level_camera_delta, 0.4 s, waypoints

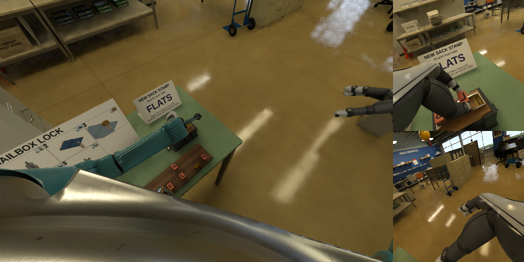R 410 328 307, -67 52 53, 64 4 77, 96, tips 15 -12 123, 21 106 124, 4 106 125. L -64 603 424, 33 90 28, 65 0 -76, 11, tips 15 -29 124, 16 -64 125, 6 -45 63. Base. Head 16 57. Camera 726, 0 84 54, 100 0 0

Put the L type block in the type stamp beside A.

R500500500 L500502500500499501489t501488497i501512497m500500500 B500500500 E500500
